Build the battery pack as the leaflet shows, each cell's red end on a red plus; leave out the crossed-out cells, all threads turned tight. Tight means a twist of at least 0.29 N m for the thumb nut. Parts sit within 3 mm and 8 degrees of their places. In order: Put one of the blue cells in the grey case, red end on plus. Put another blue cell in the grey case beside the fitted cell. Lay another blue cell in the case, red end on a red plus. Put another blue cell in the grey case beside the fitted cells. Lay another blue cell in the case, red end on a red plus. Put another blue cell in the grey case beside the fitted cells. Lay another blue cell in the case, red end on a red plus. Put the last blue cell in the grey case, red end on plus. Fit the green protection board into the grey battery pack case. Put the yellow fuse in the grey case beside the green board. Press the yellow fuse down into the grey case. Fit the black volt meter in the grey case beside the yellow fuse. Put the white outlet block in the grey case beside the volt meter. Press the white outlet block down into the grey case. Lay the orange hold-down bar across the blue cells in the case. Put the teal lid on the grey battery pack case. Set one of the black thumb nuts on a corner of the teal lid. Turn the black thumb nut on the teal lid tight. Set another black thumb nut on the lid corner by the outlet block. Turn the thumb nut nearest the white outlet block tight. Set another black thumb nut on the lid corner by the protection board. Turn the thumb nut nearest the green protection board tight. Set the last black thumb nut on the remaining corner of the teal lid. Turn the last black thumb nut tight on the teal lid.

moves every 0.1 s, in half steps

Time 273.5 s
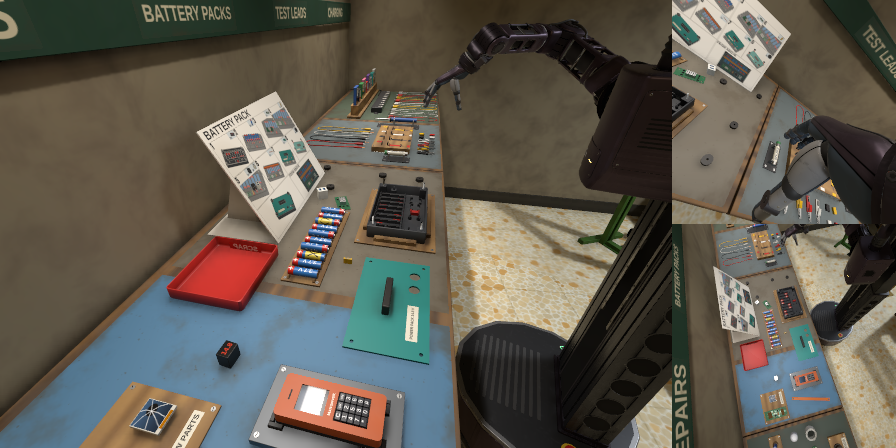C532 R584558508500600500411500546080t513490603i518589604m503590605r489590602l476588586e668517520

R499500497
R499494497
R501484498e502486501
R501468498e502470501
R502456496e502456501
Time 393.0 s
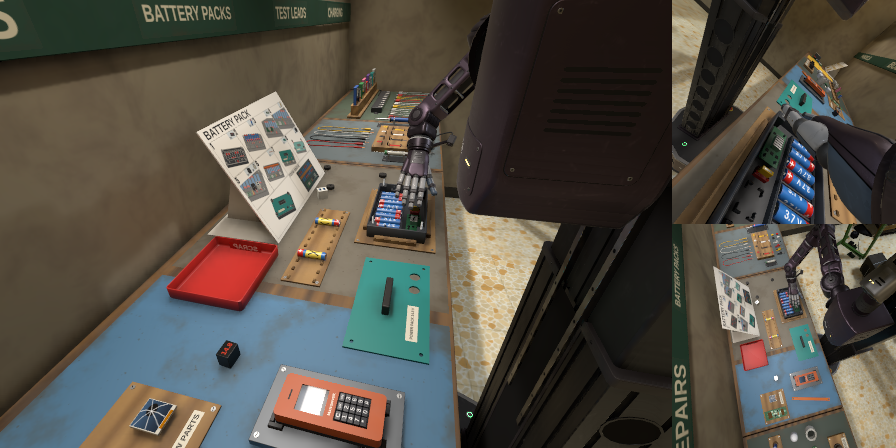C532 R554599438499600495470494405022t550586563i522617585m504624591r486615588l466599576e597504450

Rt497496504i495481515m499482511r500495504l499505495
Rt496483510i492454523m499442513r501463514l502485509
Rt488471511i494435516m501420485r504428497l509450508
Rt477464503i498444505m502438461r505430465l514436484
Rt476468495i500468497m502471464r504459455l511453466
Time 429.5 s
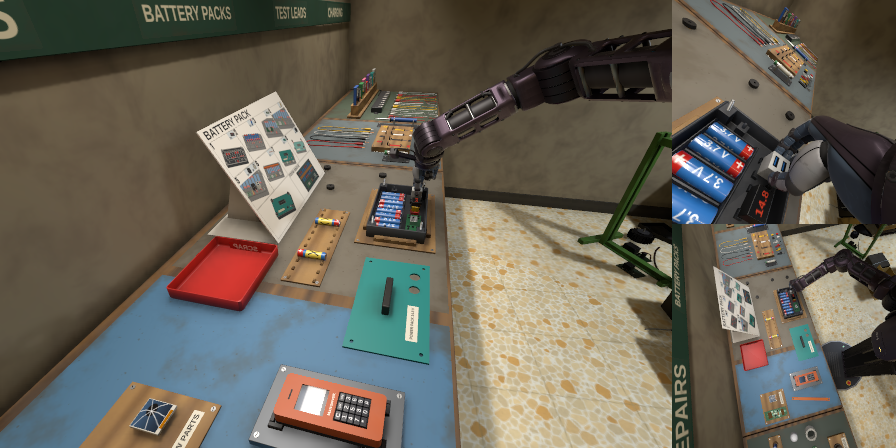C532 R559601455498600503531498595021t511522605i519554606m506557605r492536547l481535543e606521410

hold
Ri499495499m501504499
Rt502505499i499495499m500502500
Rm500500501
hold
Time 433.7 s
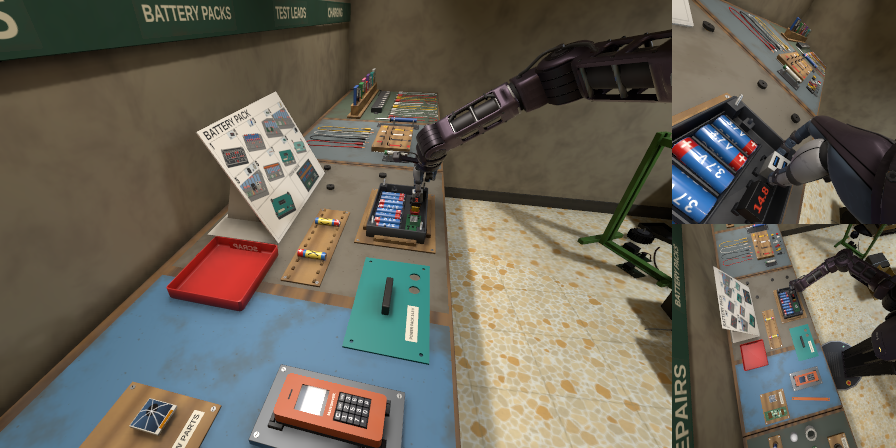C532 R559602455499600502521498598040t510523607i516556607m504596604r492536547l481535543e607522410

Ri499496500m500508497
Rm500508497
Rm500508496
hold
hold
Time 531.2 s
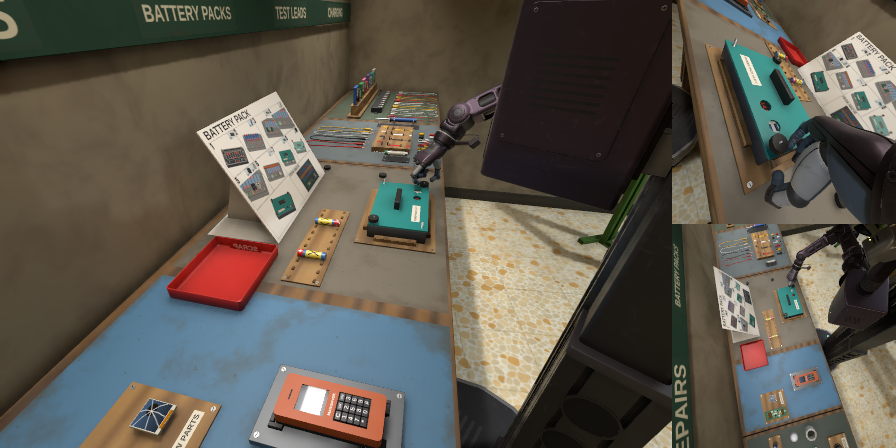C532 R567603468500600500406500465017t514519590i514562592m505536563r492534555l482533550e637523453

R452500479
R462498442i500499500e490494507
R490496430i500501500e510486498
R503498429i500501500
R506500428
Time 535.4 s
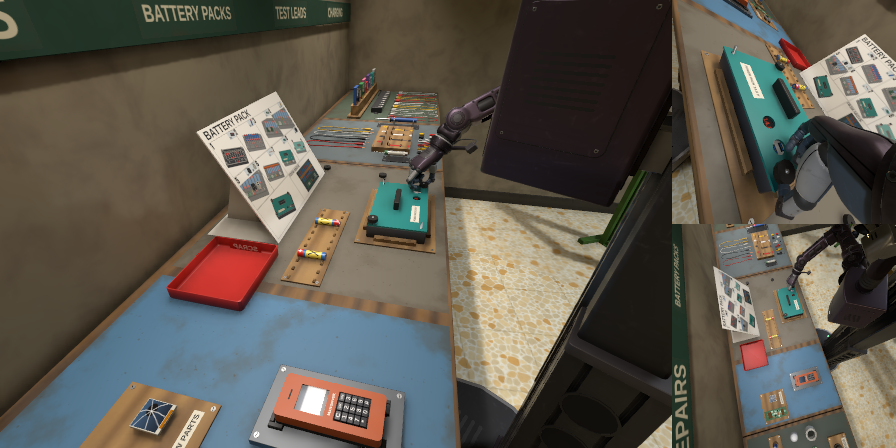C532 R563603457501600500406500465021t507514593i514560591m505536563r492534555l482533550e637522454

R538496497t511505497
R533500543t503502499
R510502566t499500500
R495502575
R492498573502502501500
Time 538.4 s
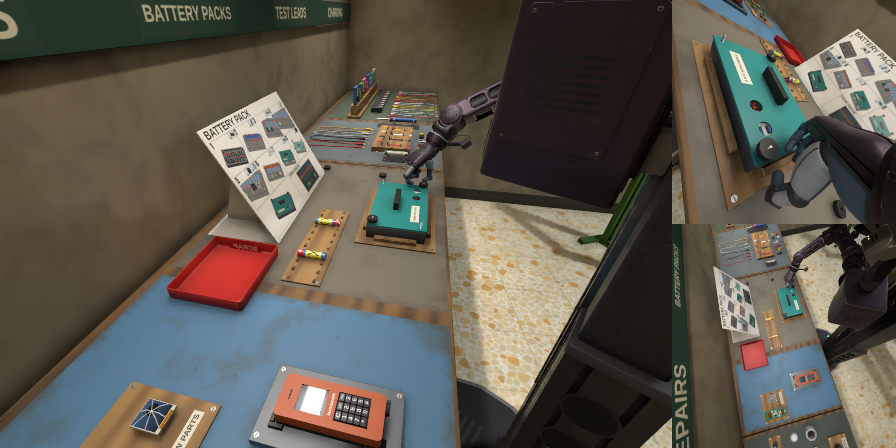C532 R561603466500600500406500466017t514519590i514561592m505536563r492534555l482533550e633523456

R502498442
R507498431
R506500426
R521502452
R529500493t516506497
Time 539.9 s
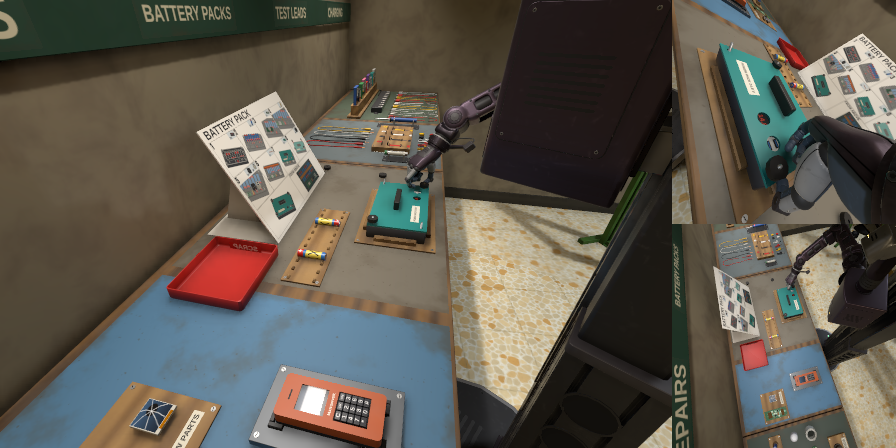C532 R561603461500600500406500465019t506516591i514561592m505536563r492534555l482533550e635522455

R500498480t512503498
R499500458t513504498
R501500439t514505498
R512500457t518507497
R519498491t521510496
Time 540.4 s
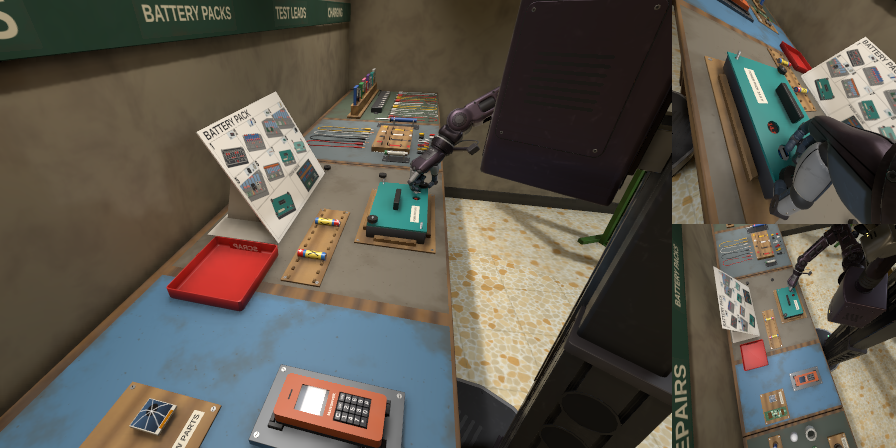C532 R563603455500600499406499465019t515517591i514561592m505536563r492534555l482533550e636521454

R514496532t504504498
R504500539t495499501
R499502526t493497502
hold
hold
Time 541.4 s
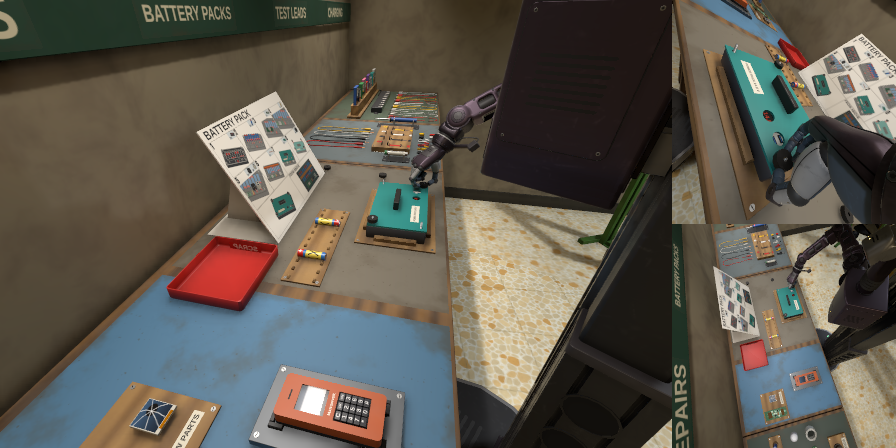C532 R564603461500600500406500466012t514522590i514557592m505536563r492534555l482533550e636521454

Ri500500499
Rt500505498i501493497m500500499r500500499l501500499
Rt501513494i503485493m500500497r500500498l501500498
Rt502519490i504480489r500500497
Rm500500497l501500498
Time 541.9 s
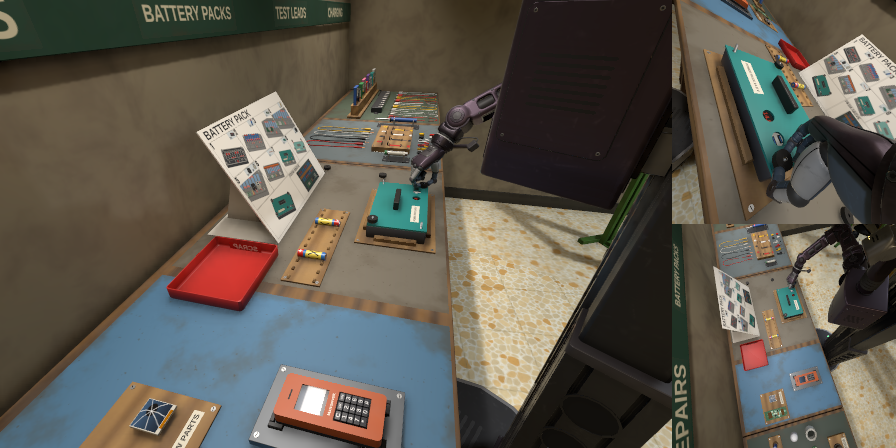C532 R564603461500600500406500465010t515523590i515555591m505536560r492534553l482533548e636521454

Rt502521489i504480488m500500497r500500498l501500498
Rr500500498
Rm500500497r500500498l500500498
R496500498501502498500
R496500498500512500500m500500497r500500498l500500498
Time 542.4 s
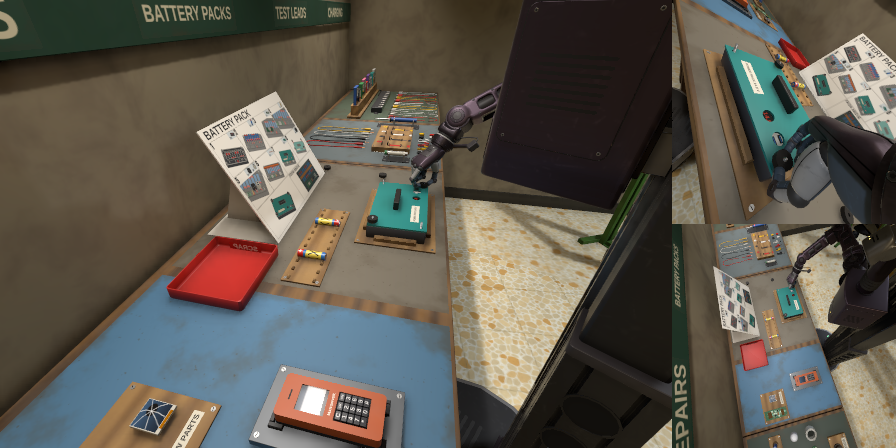C532 R564603461500600500406500466010t514523591i515555591m505537556r492533550l483533545e636521454

R498500499500524500500
R498500499500530500500
R498500499500532500500i504480488m500501499r500501499l500501499
R500500500500532500500
R500500500500532500500
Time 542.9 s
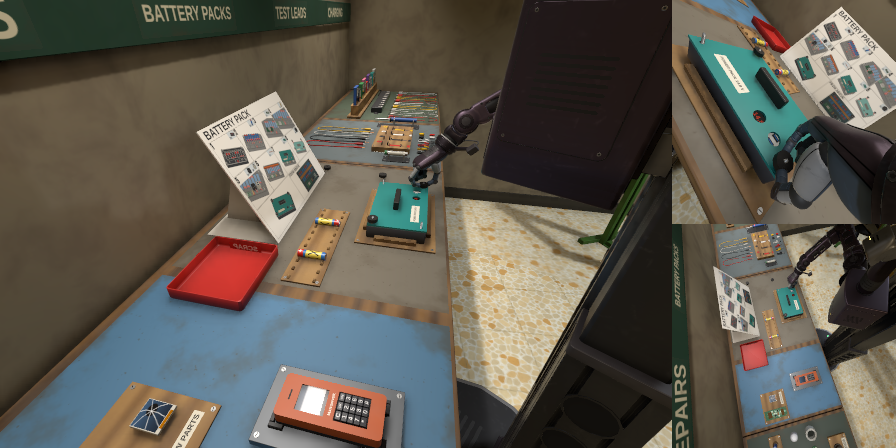C532 R564603461500600500400500492010t510523591i516555591m505537553r492534548l482534544e638520453

R500500500500532500500t507521488m500501499r499501499l500501499
R498500499500534500500
R498500499500534500500
R500500500500534500500
R500500500501534498500r500501499
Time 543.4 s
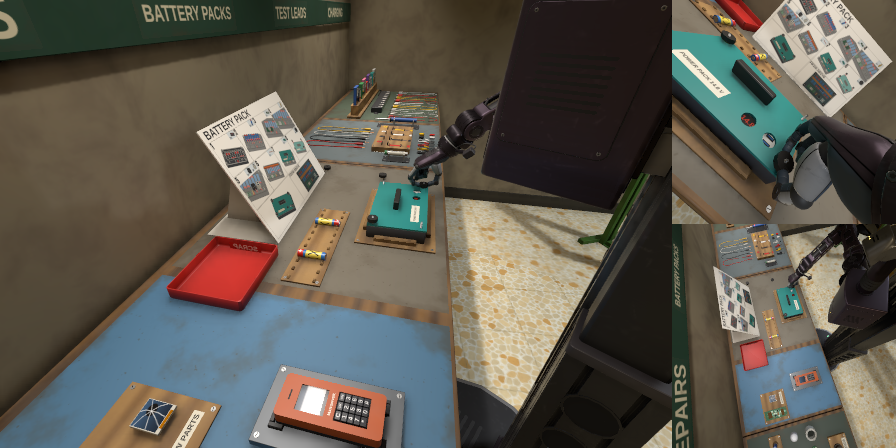C532 R564603461500600500402500520010t509524591i516555592m505538552r491535547l482535543e641520452

R500500500501534498500
R500500500500534500500t510521487
R500500500500534500500
R499500502500534500500
R497500501500532500500
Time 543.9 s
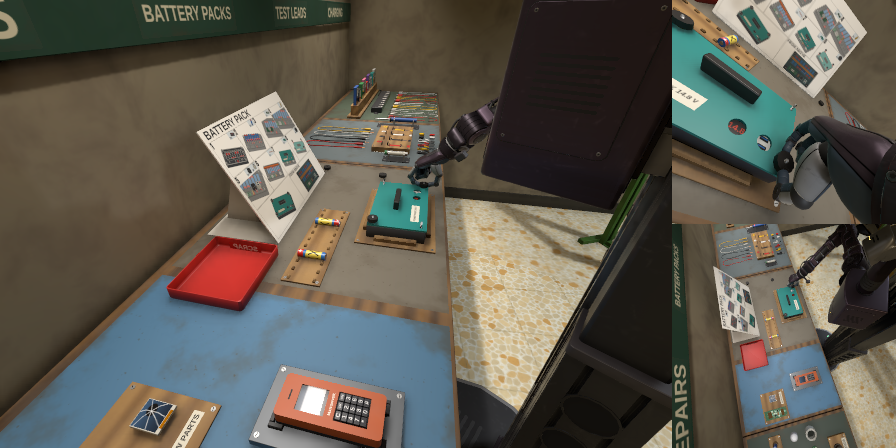C532 R564603461500600501411500546010t509524591i516555592m505538552r491536547l482535543e641522451

R497500501500522500500
hold
Rt512522487i503480489
hold
Rt510517491i502484492
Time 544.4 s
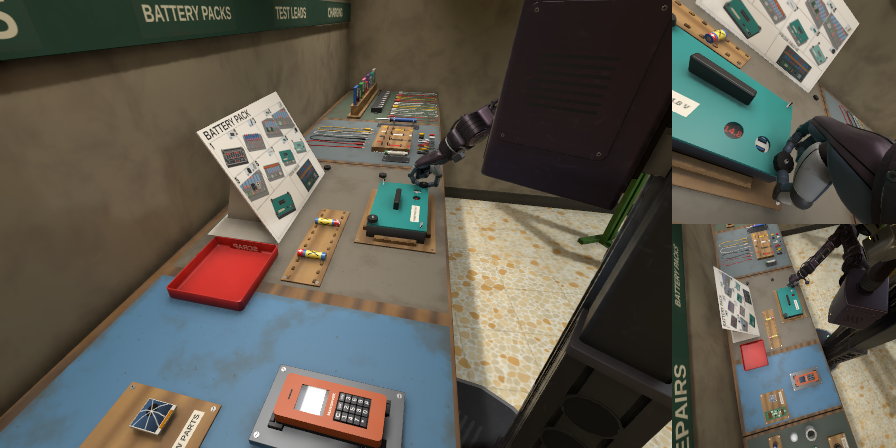C532 R564603461500600501414500551010t509523591i515555592m505538552r491536547l482535543e641523451

Rt503506498i501494498
Rt499499500i500501500
Rt497497500i499504500
Rt498495500i499506500
Rt501490500i498509499m500499504r500500503l500500502
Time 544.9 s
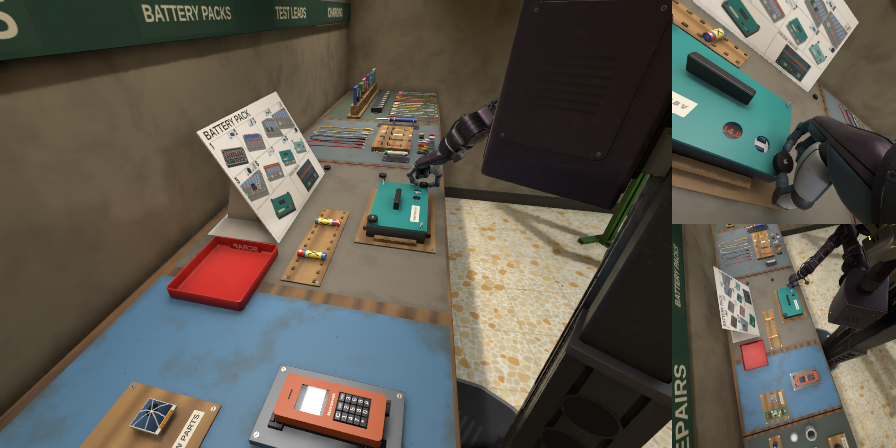C532 R564603461500600500415500552017t508519591i516559592m505538553r491536547l482535543e641523451

Rt504493499m500500505r500499503l500499503
Rt504497499i498503500m500500505r500498506l500498505
Rt503501499m500500505r500500503l500499503
R499498497t502501500m500499504r500500503l500500503
Rm500499503
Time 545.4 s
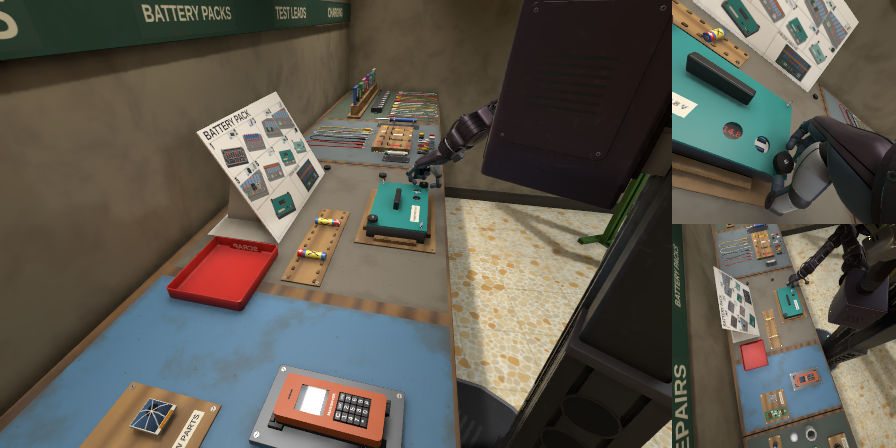C532 R564603461500600500415500552023t513514590i513564592m505537561r492535553l481533548e641523451

R501496498m500499502r500500502
R497490501l501500501
R491476509500504500500r500500501
R482466525500510500500
R468474553500520500500r500499501
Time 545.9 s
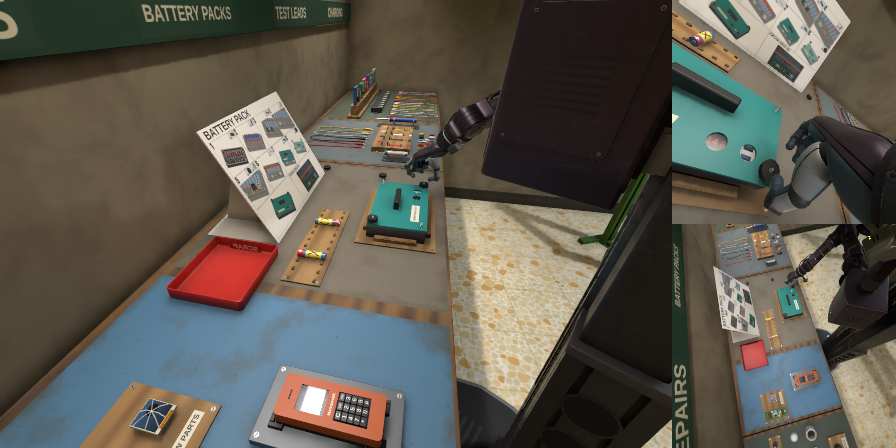C532 R562598465500600500417500556023t513515591i513564592m505536562r492534555l482533549e641521451

R453486582500530500500e457516523
R444496596500534500500e439522528
R440498600500536500500
R441502598500536500500
R444504596501536498500
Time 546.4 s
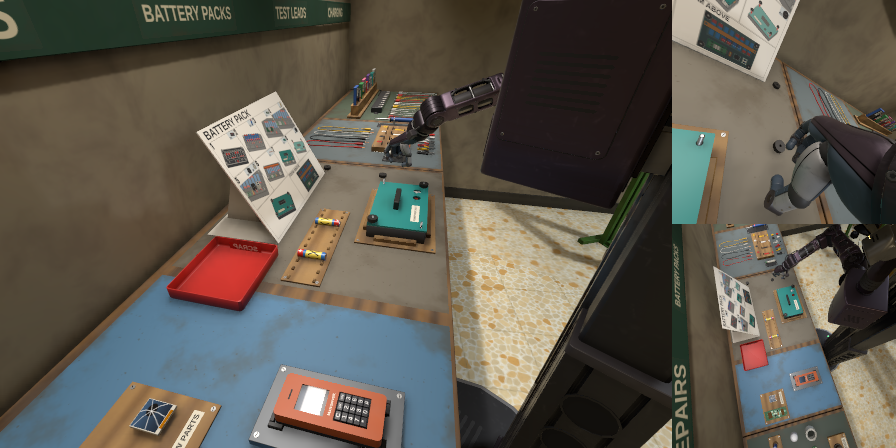C532 R548597490500600499438501579023t513515591i513564592m505536562r492534555l482533549e626527458

R453520582503534499500
R461538564502530501500
R477552536502522501500
R491552516503516499500
R499534502
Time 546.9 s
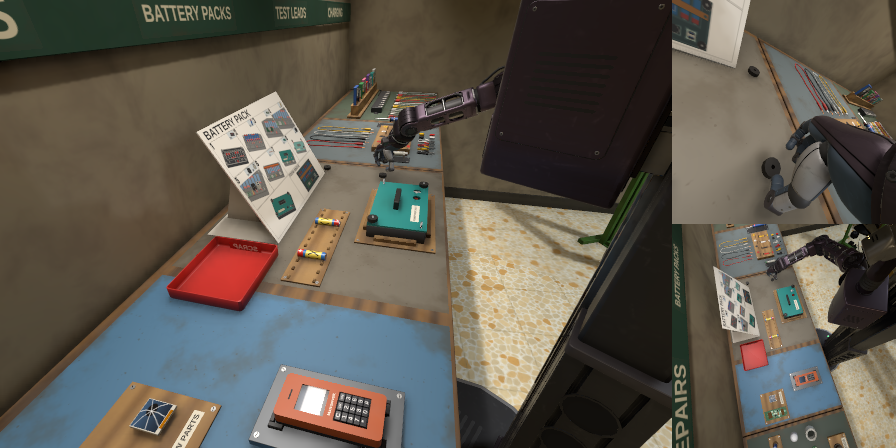C532 R541608502501600499456501590023t513515591i513564592m505536562r492534555l482533549e610536459

R501512498502504501500
hold
hold
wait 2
R502498496
hold
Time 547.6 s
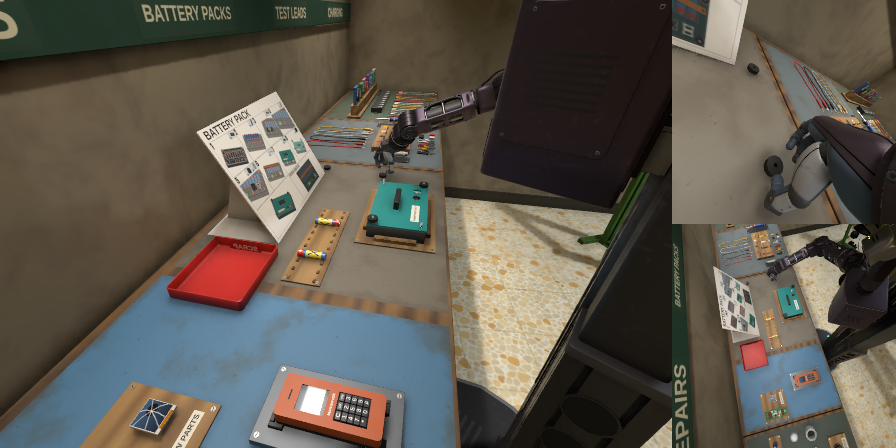C532 R541608502500600500457500590023t513515591i513564592m505536562r492534555l482533549e610537459

hold
hold
R501508498
R500516500
R501522498
R501520498
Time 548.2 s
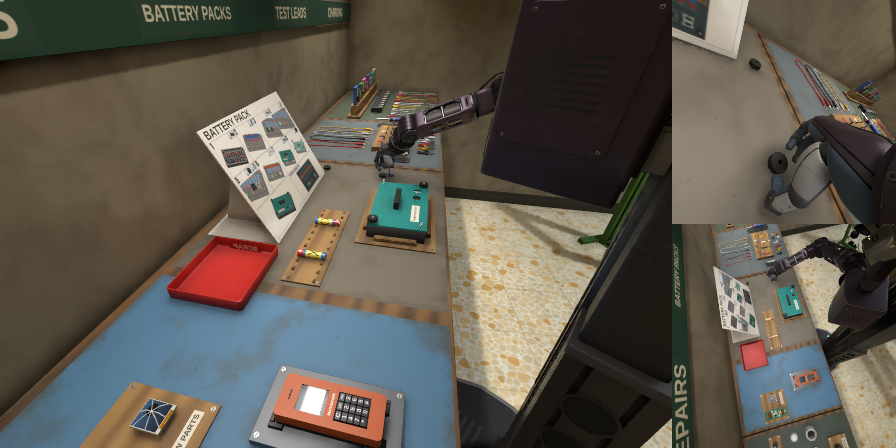C532 R542612502500600500457500590023t513515591i513564592m505536562r492534555l482533549e609539458

R499516497
R498512499
hold
R501502498
hold
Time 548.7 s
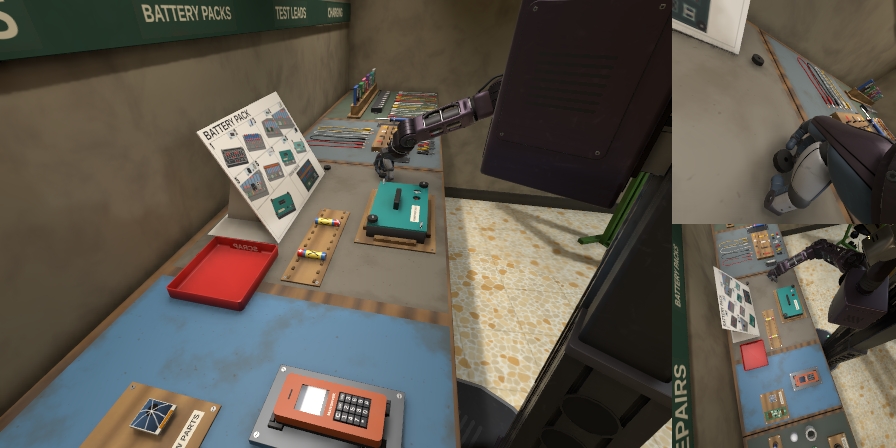C532 R541614502500600500457500590023t513515591i513564592m505536562r492534555l482533549e608540457

hold
Rt501505500i501494500
R499498497t501511500i501488500
Rt501511500i501489500
Rt501508500i501495500
Rt500497499i501498498
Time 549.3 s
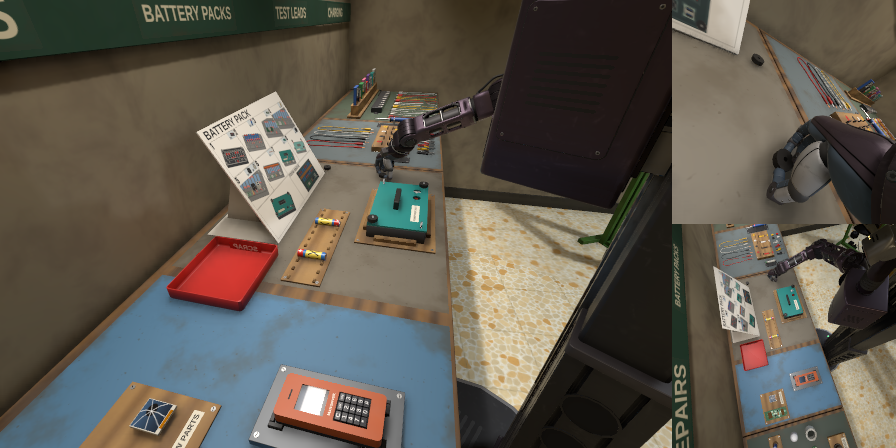C532 R541614502500600500457500590011t514523591i514556593m505536562r492534555l482533549e608540457

Rt500500498i501494496m500500498r500500498l500500499
Rt500505497i502490495m500500497l500500498
Rt500508497r500500497
R499494497t501510496i502490497m500500497l501500498e500492504
R499470497r500500498l501500498e507480510
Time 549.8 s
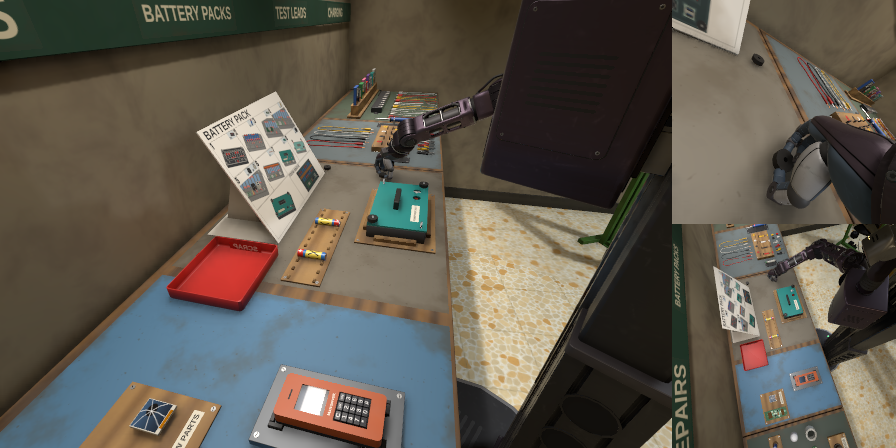C532 R541614502500600500457500590010t514522590i516554591m505536559r492534552l482533547e608540458

R501444498i501489496m500500497r500500498
R501432498t501508497r500500498l500500498
R501428498
R499428497i502488494m500500498r500500498l500500498
R499434497
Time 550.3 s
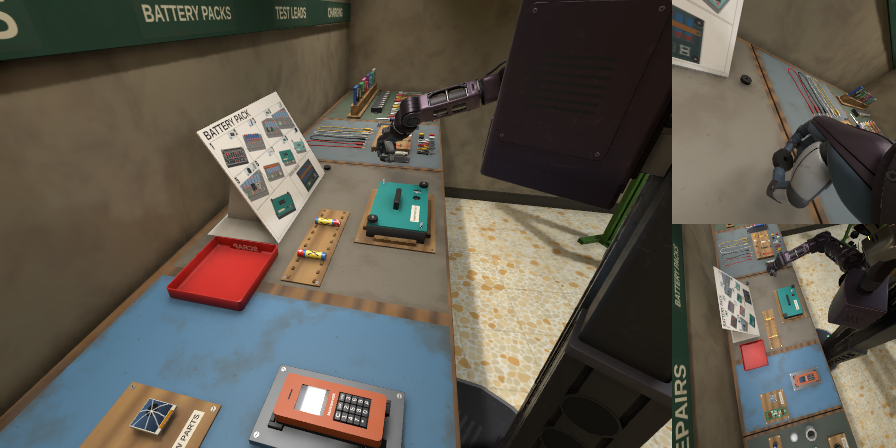C532 R542598502500600500457500590010t515523590i515554592m505536556r492533550l482533545e613532460

R499458497
Rm500501498r500501499l500501499
hold
hold
hold
Rr500501499l500501499
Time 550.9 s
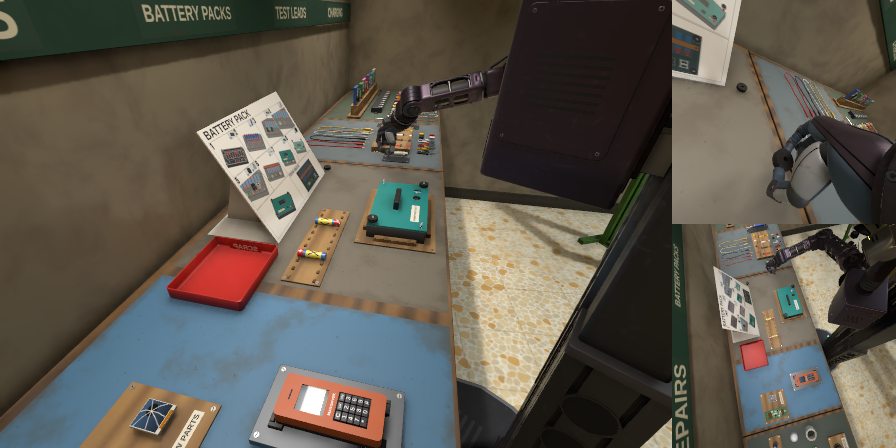C532 R541592502500600500457500590010t515523590i515554592m505537553r492534548l482534543e614530461

B498498503
B496493509
R501498498 B492488517
Rr499501499 B489483524
B486478531
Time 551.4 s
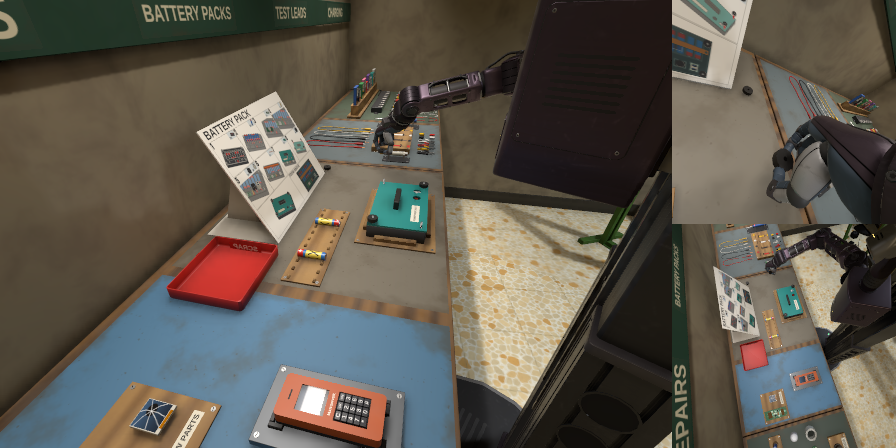C532 R539593501500600500452500588010t515523590i515554592m505537553r492536547l482535542e614530463

B484473537
B482469543
B480465549
B477460555
B474456561
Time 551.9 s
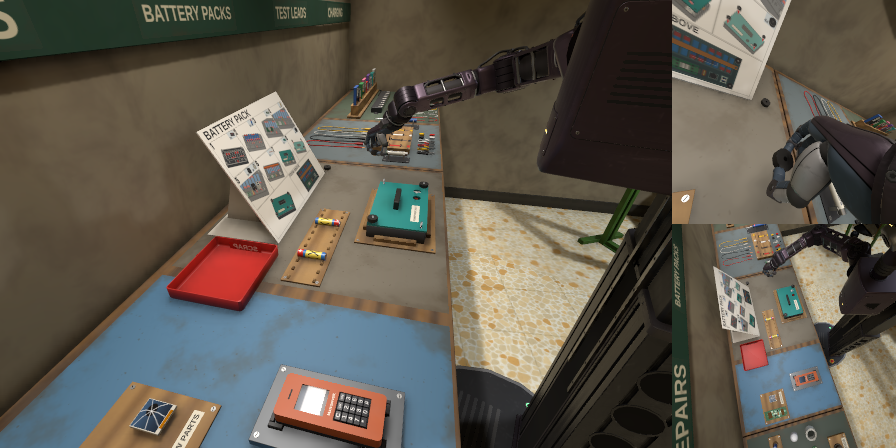C532 R533593498500600500437500578010t515523590i515554592m505537553r491536547l482535542e613530473

B473452565
B471449570
B470446573
B469444577
B468441581
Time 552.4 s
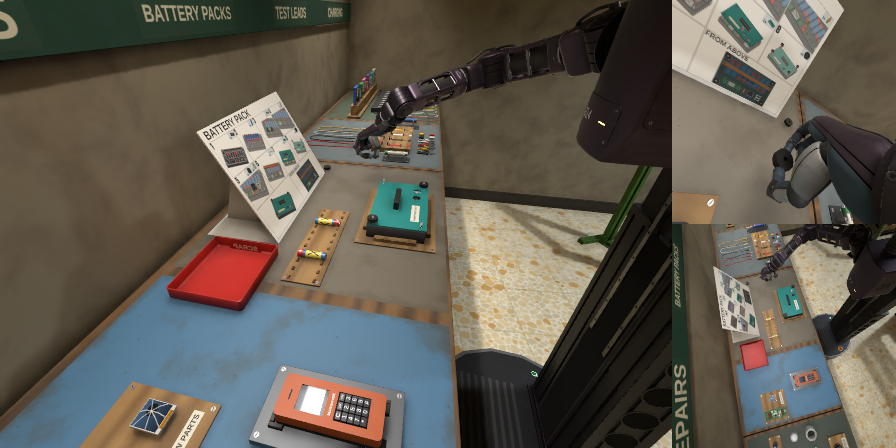C532 R525592490500600500419500559010t515523590i515554592m505537553r491536547l482535542e609530487

B467439583
B466437585
B465436586
B465435588
B465435588
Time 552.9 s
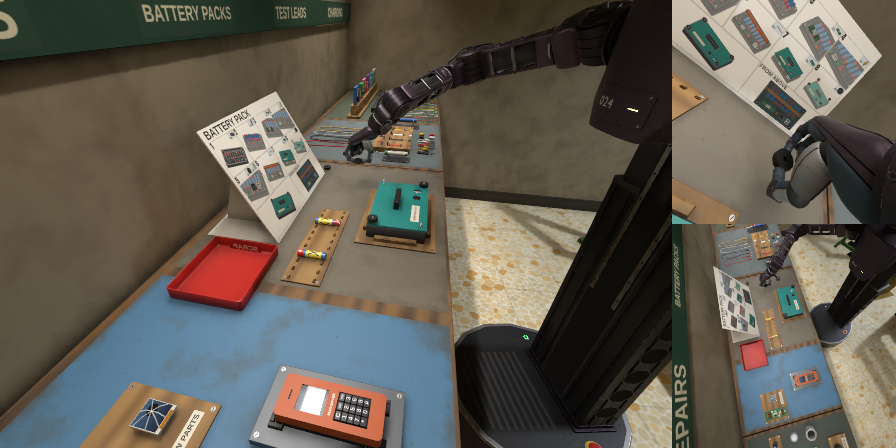C532 R518592479500600500405500531010t515523590i515554592m505537553r491536547l482535542e599530502

B465435588
B465437586
B466438585
B467439583
B468441580
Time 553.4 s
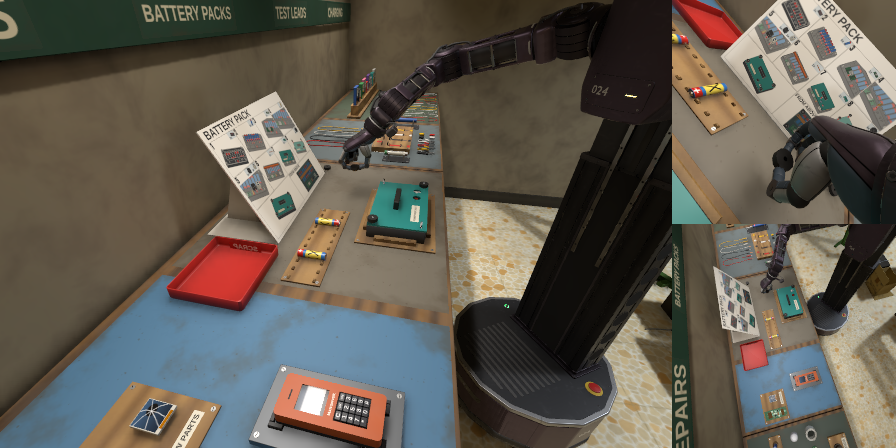C532 R515592467500600500400500500010t515523590i515554592m505537553r491536547l482535542e585530514

B469443578
B470446573
B471448571
B473453565
B475457560
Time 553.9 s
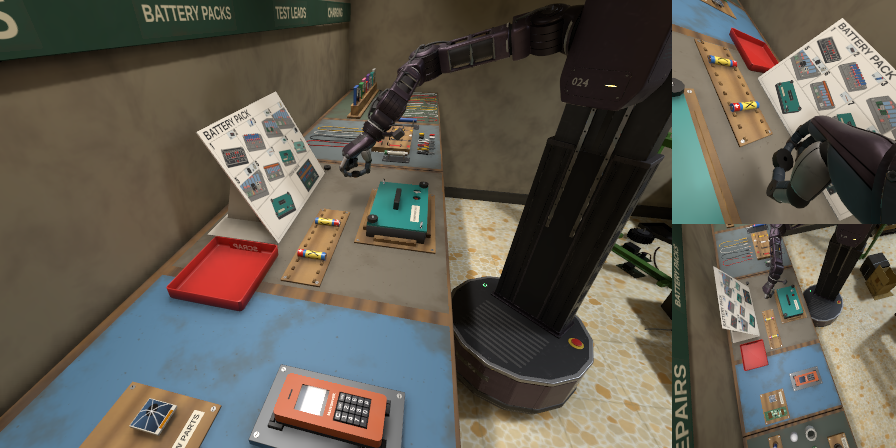C532 R515592456500600500403500474010t515523590i515554592m505537553r491536547l482535542e570530519

B477460555
B479464550
B481468544
B484473537
B487478530
